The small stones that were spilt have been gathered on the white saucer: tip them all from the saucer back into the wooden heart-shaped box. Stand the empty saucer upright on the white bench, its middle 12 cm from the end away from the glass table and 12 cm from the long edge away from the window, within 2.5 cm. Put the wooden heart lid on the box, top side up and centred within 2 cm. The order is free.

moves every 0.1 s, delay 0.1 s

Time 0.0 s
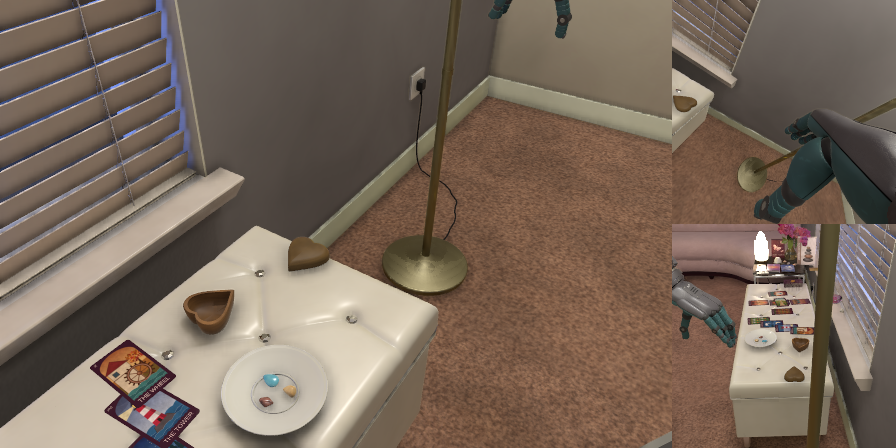C539 R575582477500600500429500570093t515490622i521603619m504605623r487605619l472601598e605540438

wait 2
Ri501500500r500493502l500498501
Ri502500500m501500500r500464501l501481507
Rm502500500r501442485l504457503
Ri502500500m502500500r503438464l509439482
Rr504459461l509450468
Rr503482471l507472470
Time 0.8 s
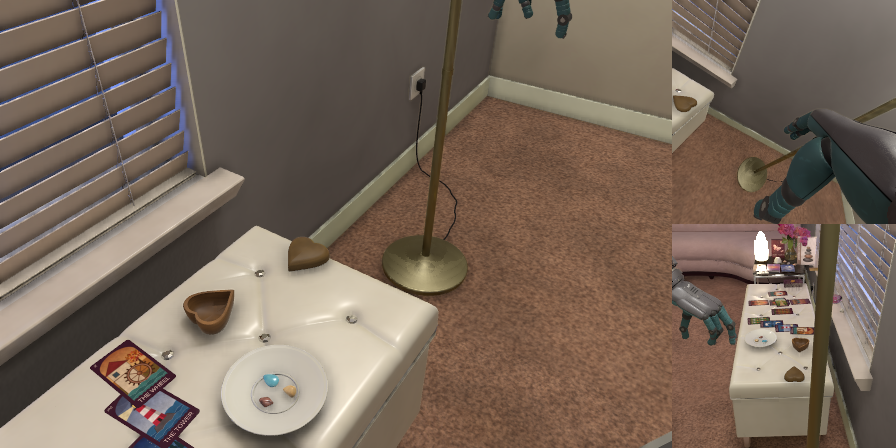C539 R575582477500600500429500570093t515490622i524603619m506605623r489541600l477549597e605540438

Rl503492483
hold
R500502500
R500508500r500500498l501500498e499509500
R500517501e499517500
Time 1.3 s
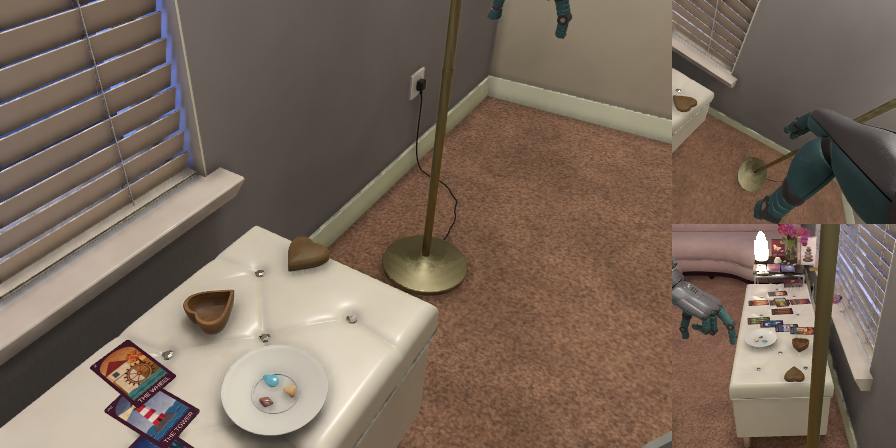C539 R575583477500600500429500570093t515490622i524603619m506605623r491531580l481533572e605541438

R499524501e500523500
R499527500e499527500
R500527500e500526499
R500523501e500523500
R500522501e500522500
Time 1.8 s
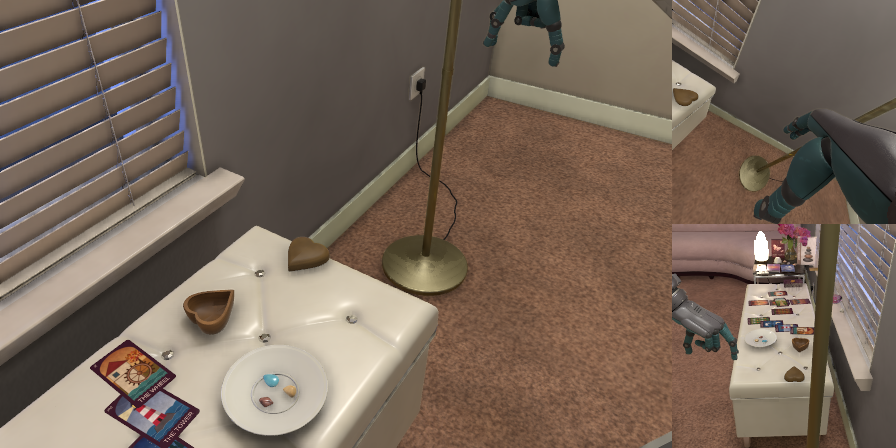C539 R575596477500600500429500570093t515490622i524603619m506605623r491532579l481533571e605554438

R500522500e499522499
R500522500e499522499
R499519500e500519500
R499512500e499513500
hold
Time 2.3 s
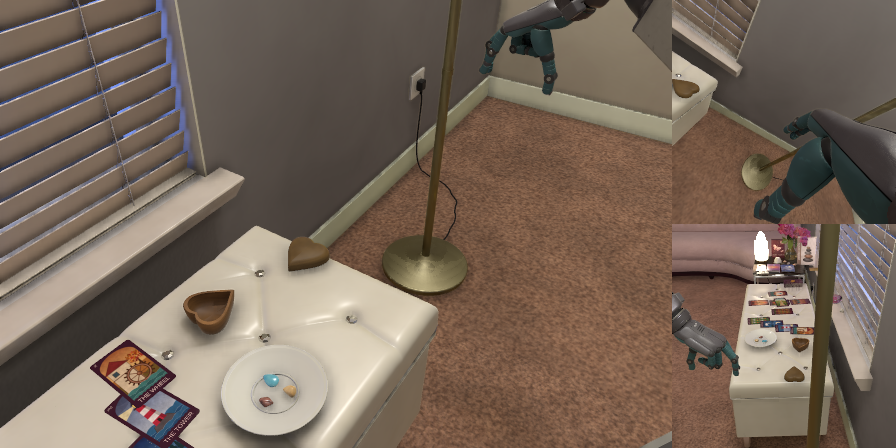C539 R575607477500600500429500570093t515490622i524603619m506605623r491532579l481533571e605565438

hold
R500500501
hold
hold
R493504496500499502500t500503500i500498501m500497500
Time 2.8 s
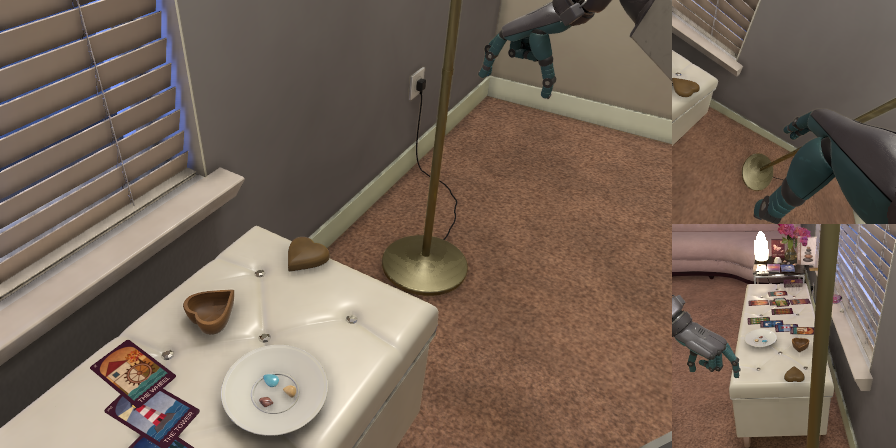C539 R575607477500600500429500570093t515490622i524603619m506605623r491532579l481533571e605565438

R485508490501497503500t500506500i500495502m500494500
R474513483502494506500t500509500i500492502m500491500
R465518477503492508500t500511500i500490503m500489500
R460521472503491510500t500511500i500490502m500489500
R460521470502491510500t500512500i500493502m500489500
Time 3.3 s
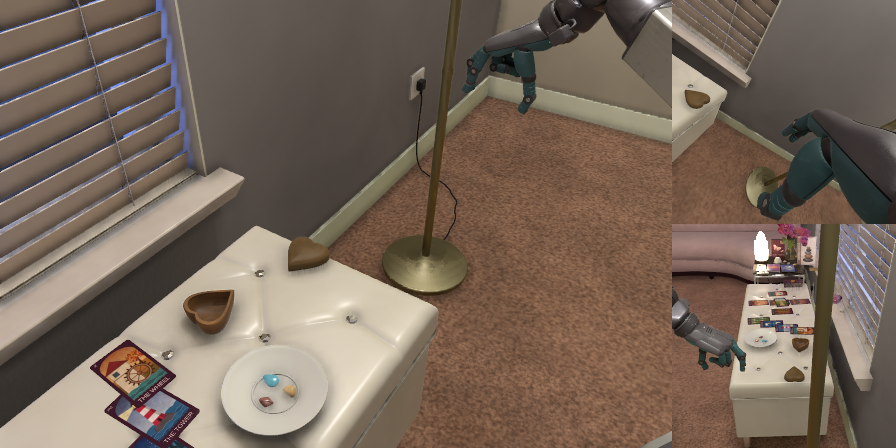C539 R562613469491600503423491563079t515501622i524594622m506594623r491532579l481533571e599574430

R461522469502491510500t500511500i500492501m500489500
R462522467503491510500t500508500i500491500m500488500
R464522466503491511500t500506500i500489500m500488500
R465521465502491511500t500505500i500490500m500488500
R467521463502491510500t500505500i500490500m500489500
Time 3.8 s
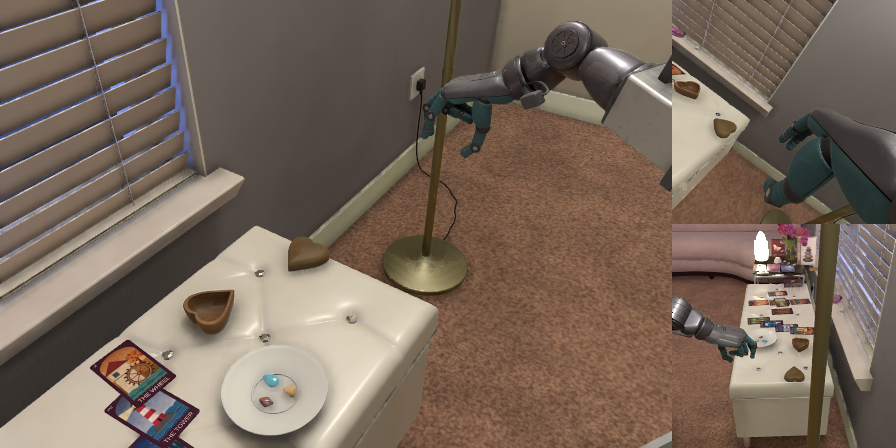C539 R541625452472596505417473548049t515514622i524580623m506577623r491532579l481533571e591590416

R468522462503491510500t500506500i500489500m500489500
R470522461503491510500t500507500i500489500m500495500
R470522460502490511500t500507500i500494500m500495500
R472522459502490511500t500508500i500495500
R474522458502491510500t500505500
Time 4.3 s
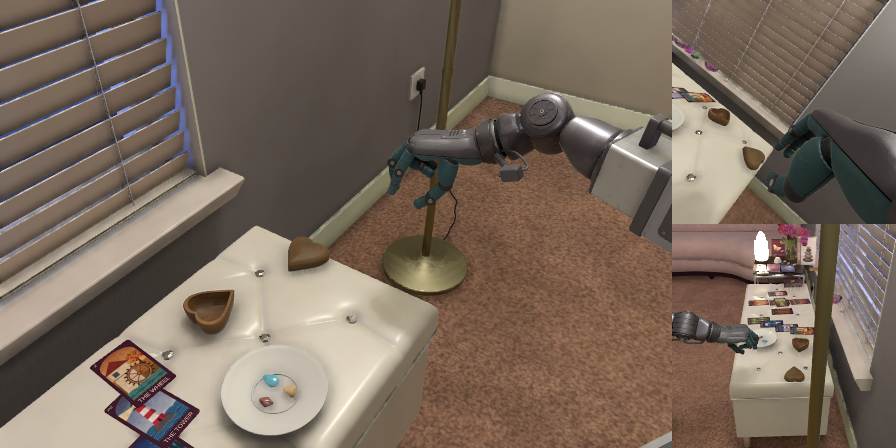C539 R523636431454589504416455532027t515523622i524566623m506565623r491532579l481533571e585607402

R476522457503491510500t500505500
R477523456503491510500t500501500
R479523456502490510500t500506498i499497499m500497499r500499498l501500499
R480522455502490510500t500504500i499500500m501500500r500500499l501500500
R482522455503490511500m500501500
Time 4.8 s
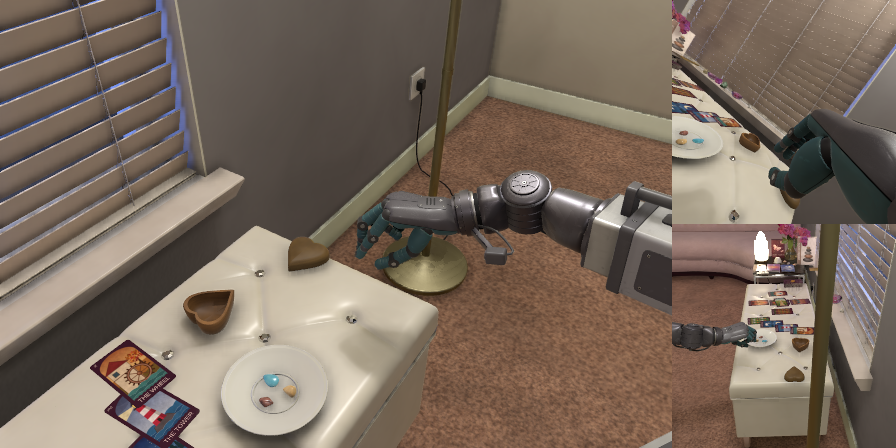C539 R510647407439579500422439515017t515530622i524562623m506562623r491531578l482533570e579623388

R484523454503490511500i500502500
R486523454502490510500m500501500
R488523456502490510500
R491524466502491510500
R494525477502491509500
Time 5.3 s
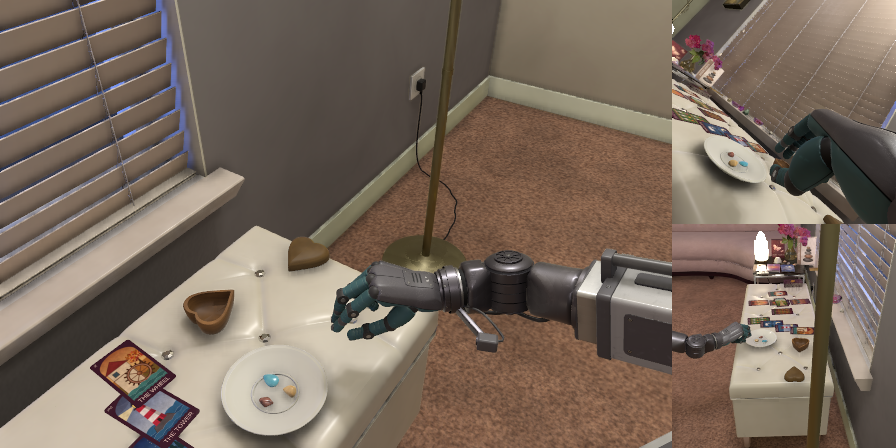C539 R501659382425566492434425498017t515532622i523564623m506564623r491532578l482532570e575641376

R496520489502492507500
R498514497502495505500
R500507501
R500502501500499501500
hold
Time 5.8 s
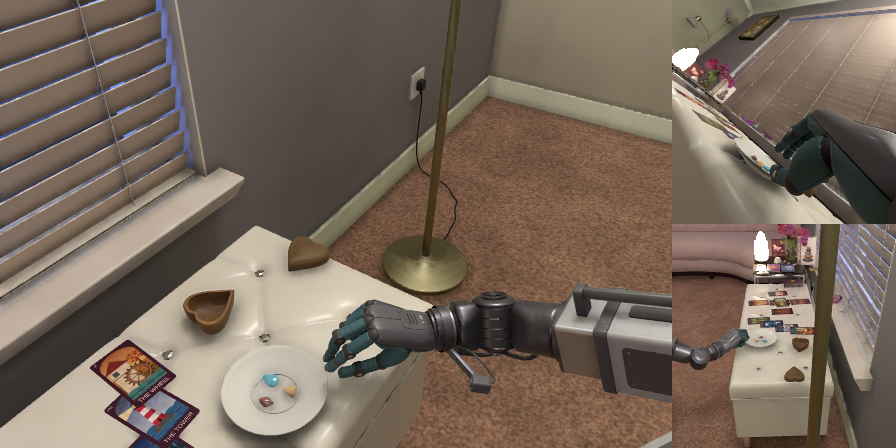C539 R500666378420559487442419490017t515532622i523564623m506564623r491532578l482532570e573650377

hold
R499504500
R497508500499500501500
R494513500
R492515500499500502500
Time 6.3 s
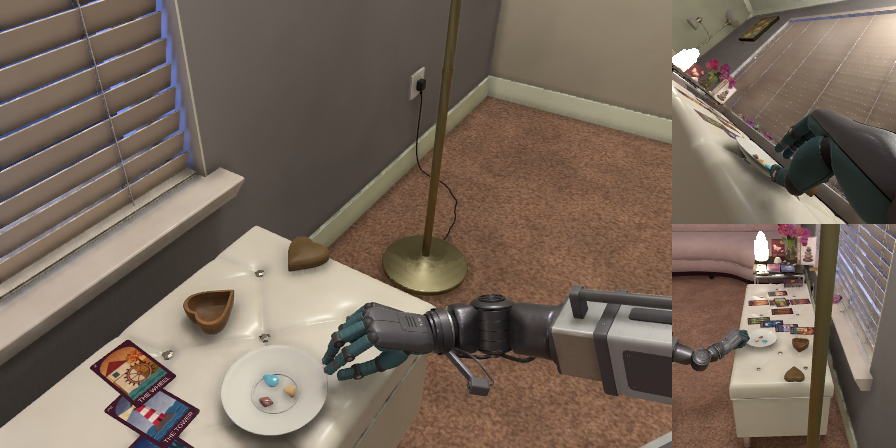C539 R499669378419558486443418490017t515532622i523564623m506564623r491532578l482532570e572653377

R491512500
R490507499
R489503499
R489501498t499498500
R491501499t499497500
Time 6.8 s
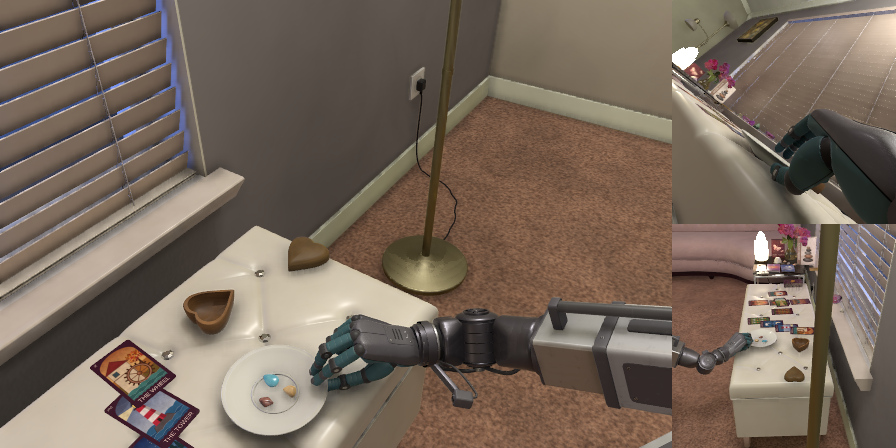C539 R494673377419557486444418491015t516534622i523564623m506564623r491532578l482532570e567657377

R493501499t499496500
hold
Rt500495501
R499501501
Rt500495501
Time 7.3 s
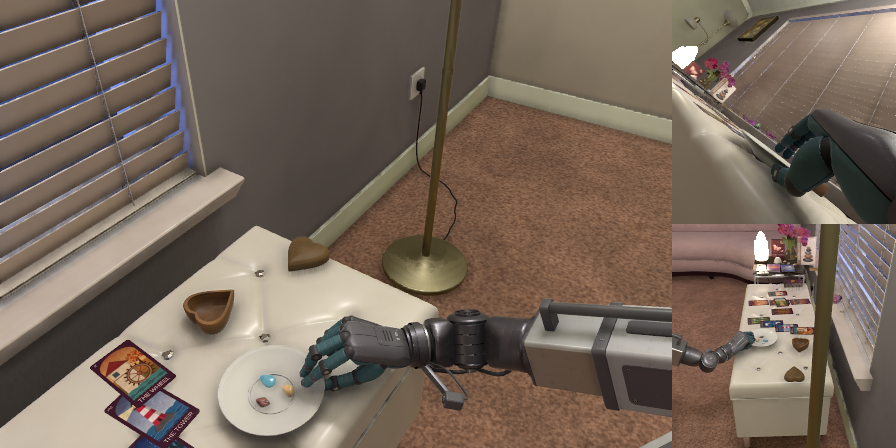C539 R491673377419557486444418491016t515533621i523564623m506564623r491532578l482532570e565657377

hold
Rt500495501
hold
hold
Rt500494501
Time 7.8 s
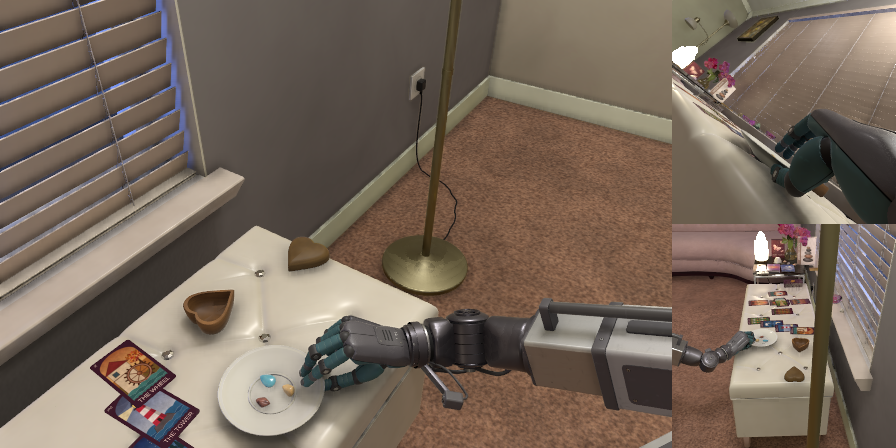C539 R491673377419557486444418491016t515533621i523564623m506564623r491532578l482532570e565657377

Rt500494502
hold
hold
hold
Rt500501501i500499500m500497500
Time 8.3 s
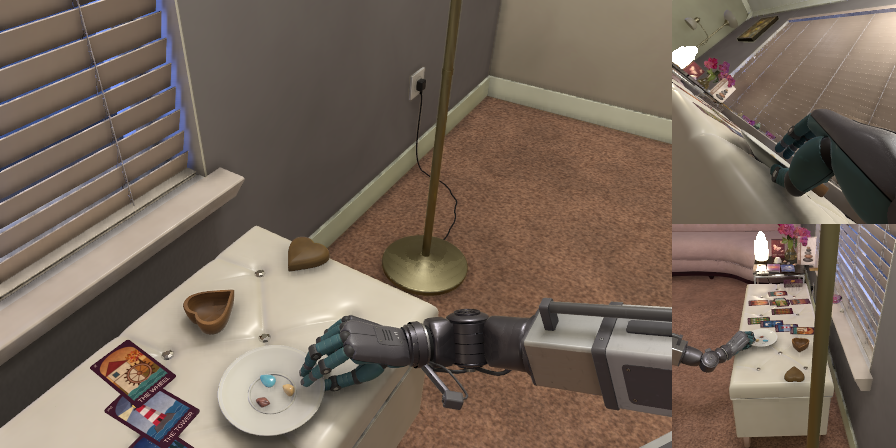C539 R491673377419557486444418491016t515533622i523564623m506564623r491532578l482532570e565657377

Rt500504500i500497500m500495500
Rt500504500m500495500
Rt500504500i500497500m500495500
Rt500504500i500497499m500495500
Rt500499500i500496499m500495500
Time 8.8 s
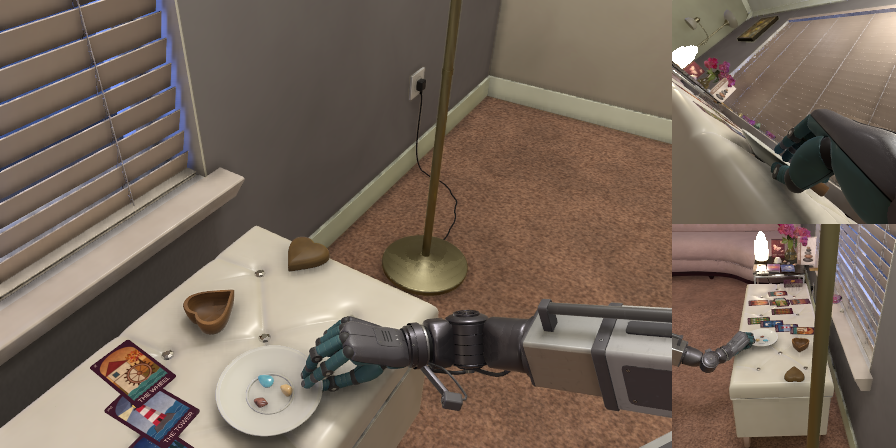C539 R491673377419557486444418491008t515536622i523561623m506558623r491532578l482532570e565657377

Rm500495500
Ri500501501m500496500
Ri500501501
hold
Ri500497500
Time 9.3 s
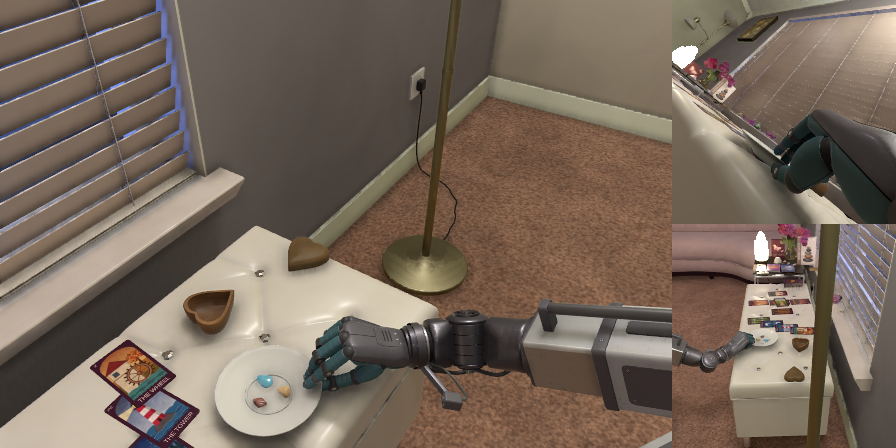C539 R491673377419556486444417491006t515535622i523559622m506552623r491532578l482532570e565657377

Ri500496499
hold
Ri500496499
hold
hold
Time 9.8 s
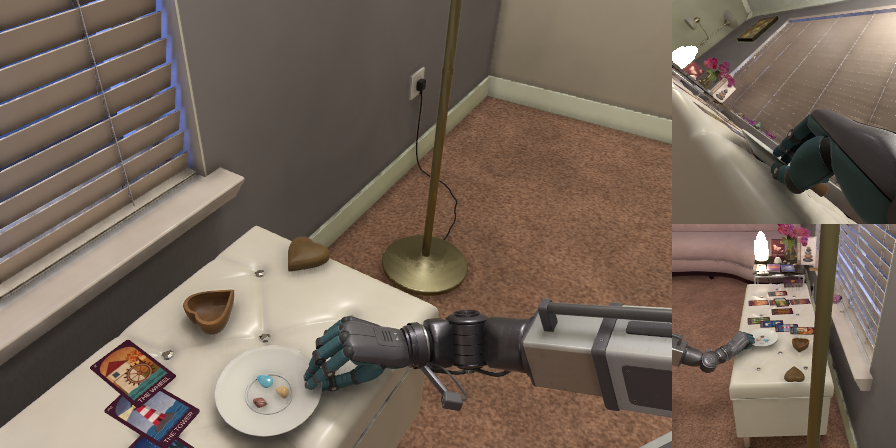C539 R491673377419556486444417491003t515535622i523554621m506552623r491532578l482532570e565657377

Rt500508498m499496498
Rt502522491i498493497m499489494r500499496l501499498
Rt505534481i497486494m498482489l501499496
Rt506535478i496484493m497479487r500499496l502499496
Rt505535478m496478487r500499496l502500496
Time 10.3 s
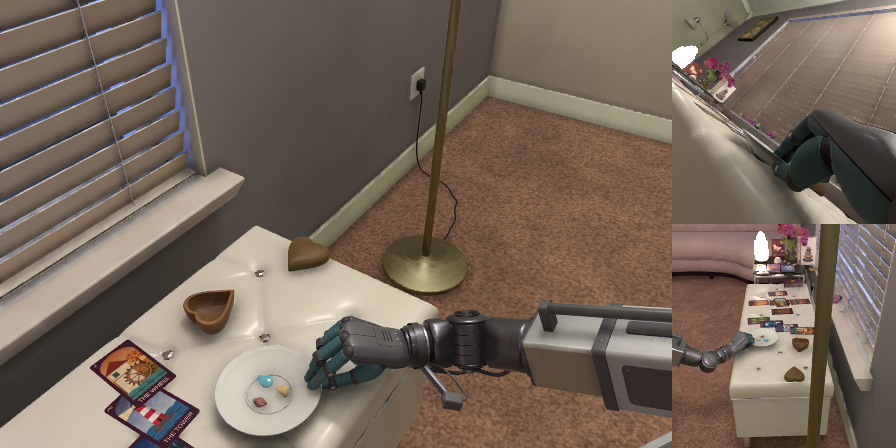C539 R491673377419556486444417491000t516539621i524550620m507551623r492531575l482531567e565657377

R499500500t505536478r500499496l502500496
Rr500499496l501499496
Rt506537477m497479487r500499496l501499496
Rr500499496l500499496
hold
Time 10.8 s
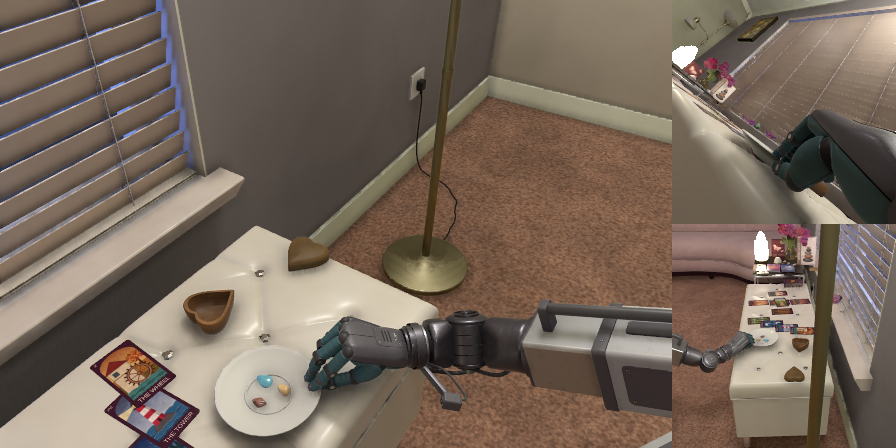C539 R491673377419556486444417491000t515538622i524549619m506550623r492529571l483530561e565657377

Rr500499496l500500498
Rl502499505
Rl502499505
Rr500500498
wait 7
R502499501499499502500
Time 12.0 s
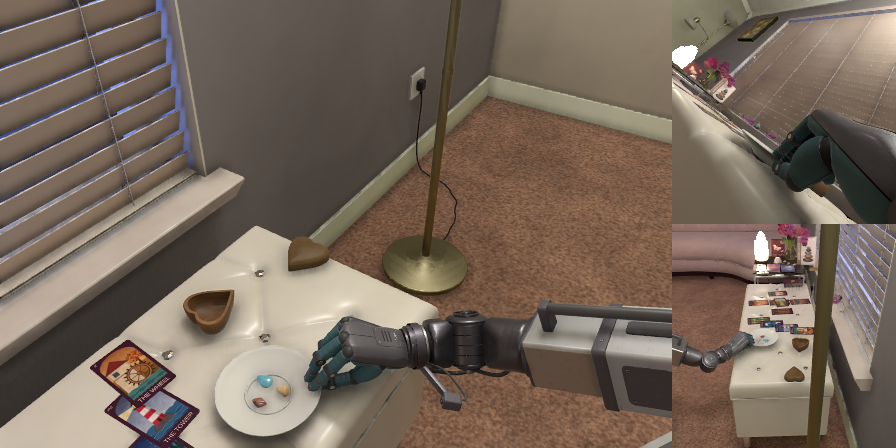C539 R491673377419556486444417491000t515538622i524549619m507550623r492528569l484529562e565657377

R504498501499500504500
R507497500499500507500
R510496500498500509500
R511496500498500510500
R511496500498500510500
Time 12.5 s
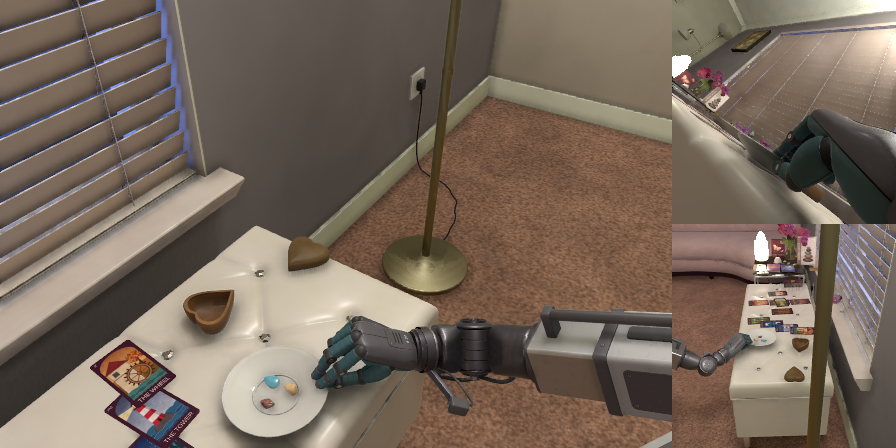C539 R495671376412545485456411493000t515539622i524549619m507550623r492528569l484529562e568662377

R510496500498500510500
R510497499498500509500
R510498499498500509500
R510498499498500510500
R510499500498500511500
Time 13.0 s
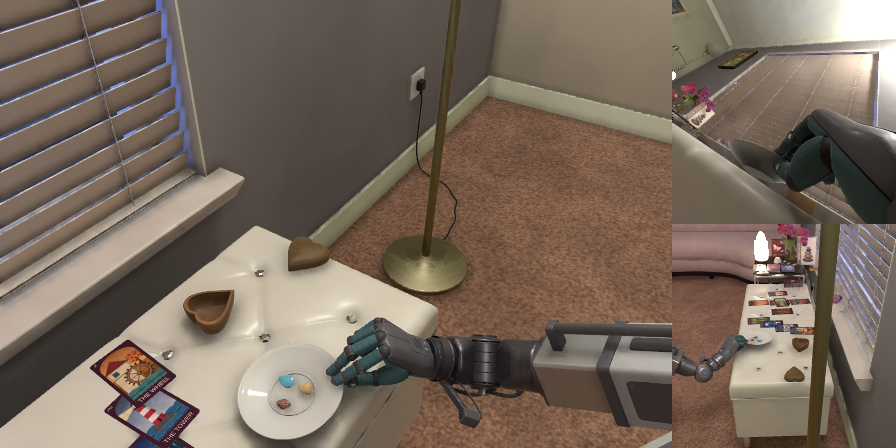C539 R500669376405528484472404496000t515539621i524550620m507550624r492528569l484529562e572668376

R510499500498499512500
R509499500498499513500
R507498500497500512500
R504495500498500509500
R501490500499500507500
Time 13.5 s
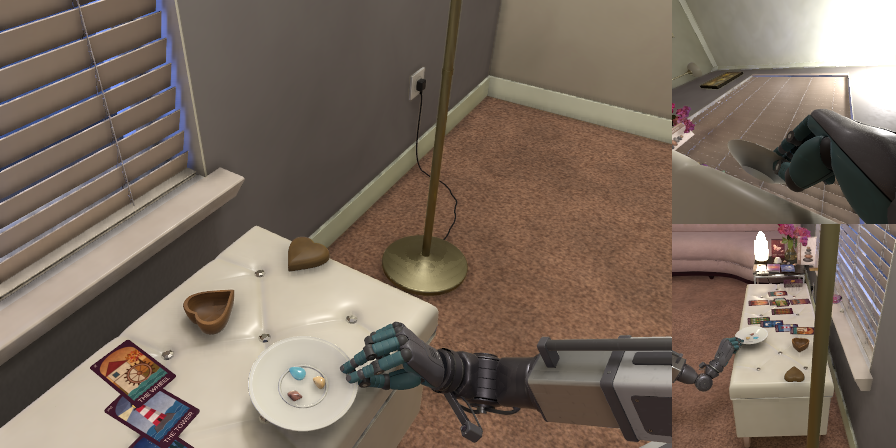C539 R504667375402508483492400499000t515539621i524550620m507550624r492528569l484529562e571676376

R499481502499500504500
R498472505499500502500
R496466510
R493463514
R491465519500500501500
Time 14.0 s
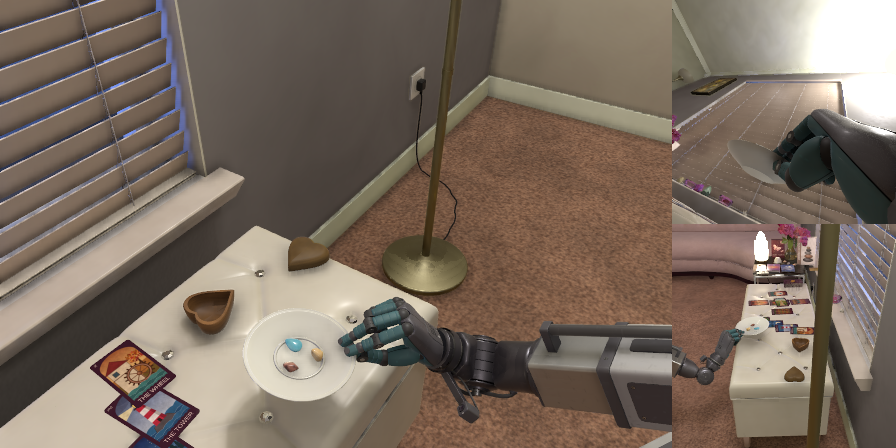C539 R502652379402505483495400500000t515539621i524550620m507550624r492528569l484529562e569665378

R489468524
R487474530
R485480533
R483485535
R482489537
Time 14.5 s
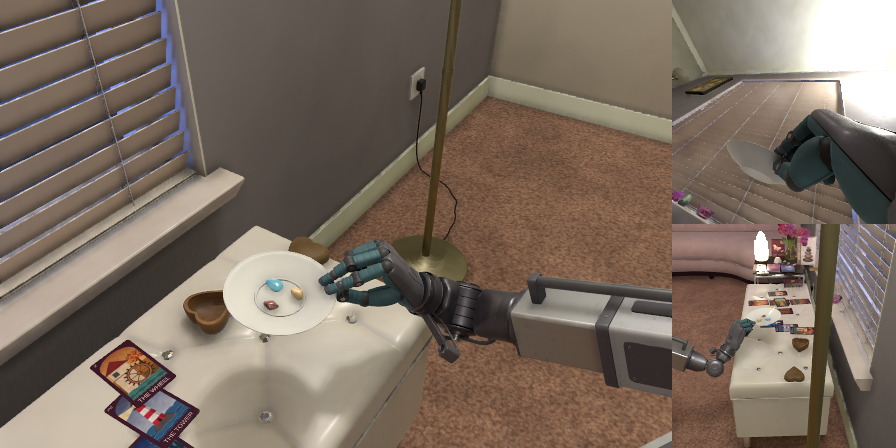C539 R495639395402504483496400499000t515540621i524550620m507550624r492528569l484529562e562655392

R482494538
R483497538
R483498536
R484499534
R488500526
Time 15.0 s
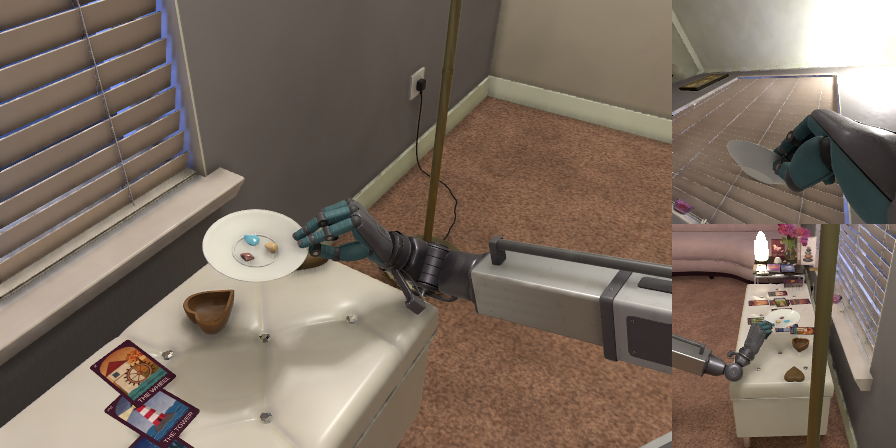C539 R486637414402504483496400499000t515540621i524550620m507550624r492528569l484529562e552655411

R493500516
R497499508
hold
hold
hold
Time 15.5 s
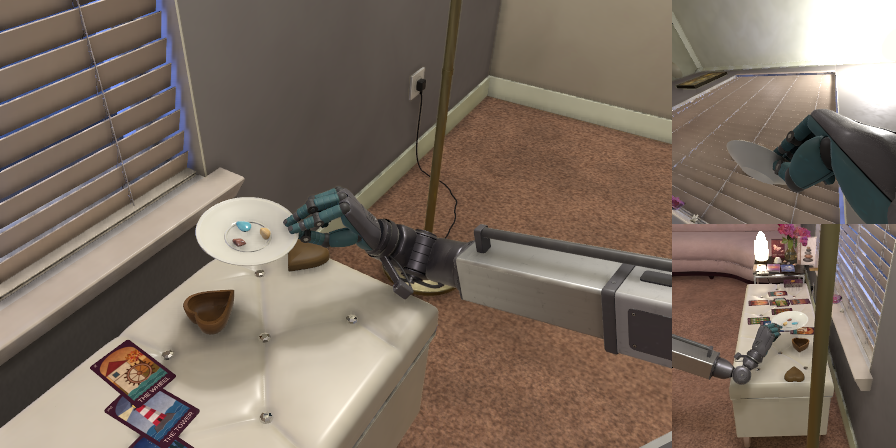C539 R484637419402504483496400500000t515540621i524550620m507550624r492528569l484529562e550655414

R501502498499501499500
R502505497499502498500
R504510494499505496500
R505514492499507494500
R506516490498507492500
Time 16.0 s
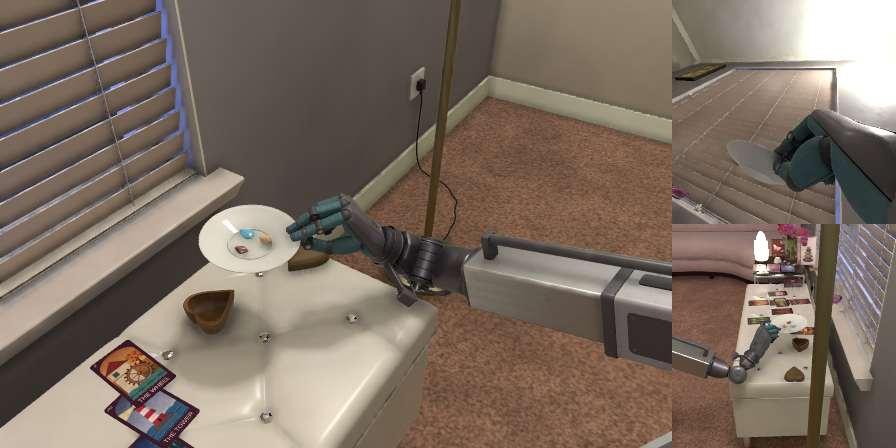C539 R485642416401510490490401502000t515540621i524550620m507550624r492528569l484529562e554656409

R505517490498507491500
R504516492499507491500
R503516494499506492500
R502515496499503492500
R500514498500501492500
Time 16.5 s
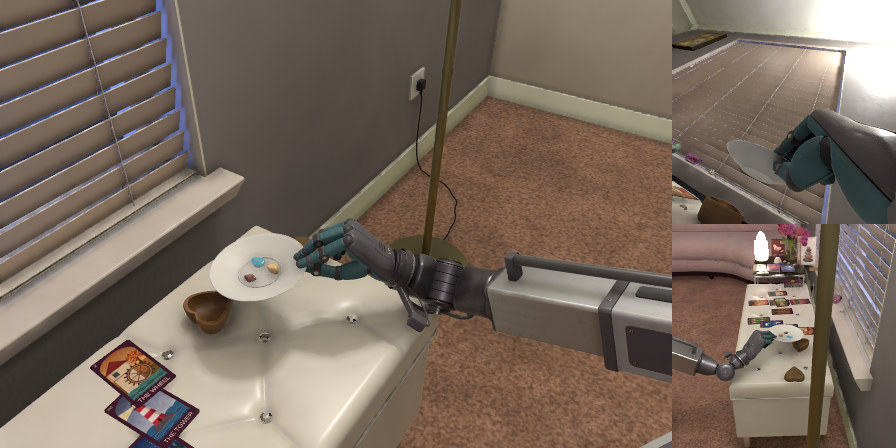C539 R487651413403525500475403506000t515540621i524550620m507550624r492528569l484529562e560656399

R499512499500500492500
R498509500500500492500
R498505501500500492500
R497503501500500492500
R497500500500500492500
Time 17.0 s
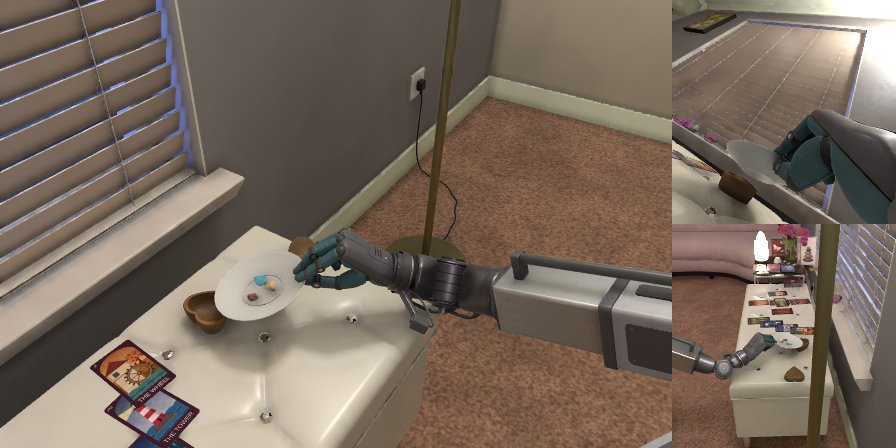C539 R486656412408540500460408506000t515540621i524550620m507550624r492528569l484529562e560653399

R497497500500500493500
R497494500500500492500
R496493500500500492500
R495491500500500491500
R494490500500500491500
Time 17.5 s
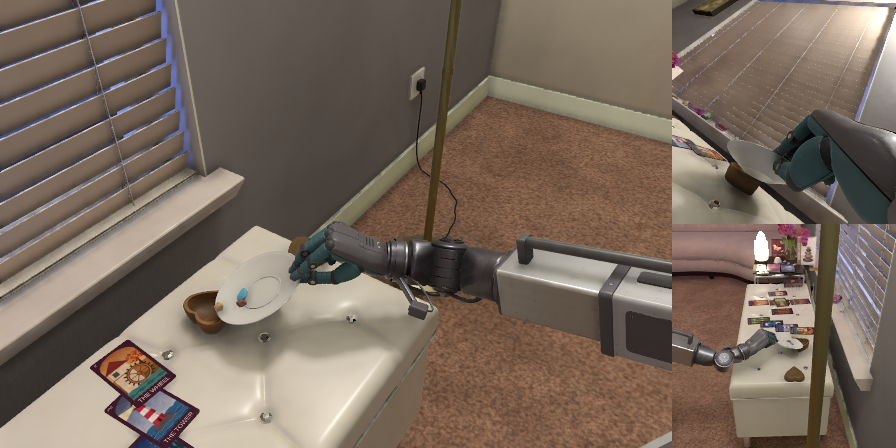C539 R484654412416554500446416506000t515540621i524550620m507550624r492528569l484529562e559644399

R493488500500500490500
R493487500500500489500
R492486500500500488500
R491486501500500488500
R490486501500500488500
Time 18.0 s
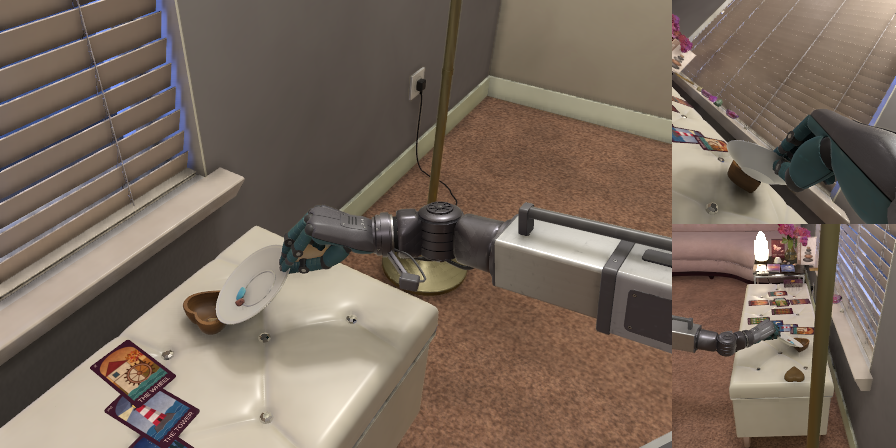C539 R480648412429570499430429506000t515540621i524550620m507550624r492528569l484529562e554629399

R489486500500500487500
R488486500500500486500
R487486500500500485500
R486487500500500484500
R484487500501500484500
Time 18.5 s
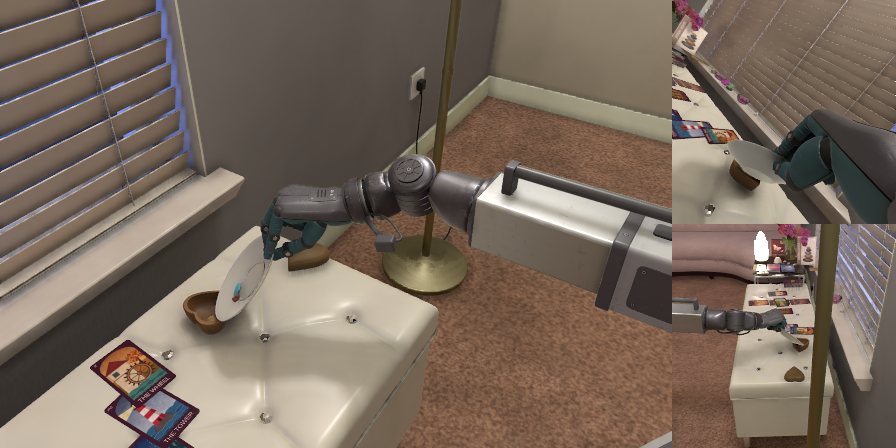C539 R474642412450587499413450506000t515540621i524550620m507550624r492528569l484529562e543612400

R483488500501500483500
R483489501500500482500
R481490501500500482500
R481490501500500482500
R480492500500500481500
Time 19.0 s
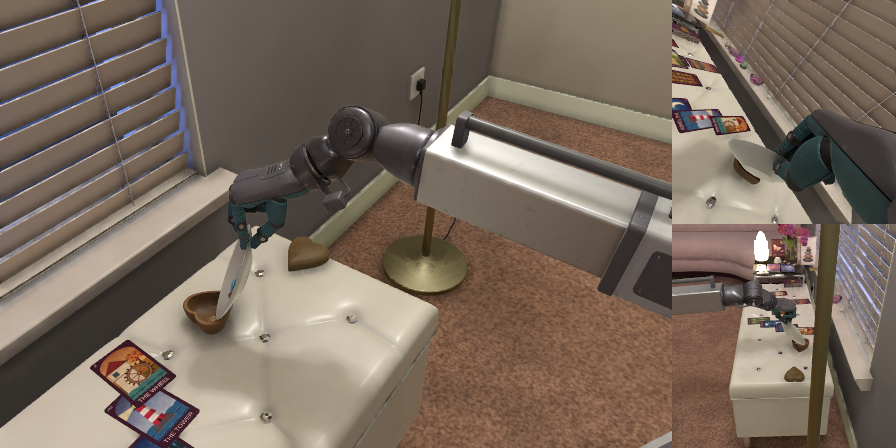C539 R465637412481598499402481506000t515540621i524550620m507550624r492528569l484529562e523595401

R480493500501500482500
R480494500501500483500
R482495500500500484500
R486497500500500487500
R491498501500500492500
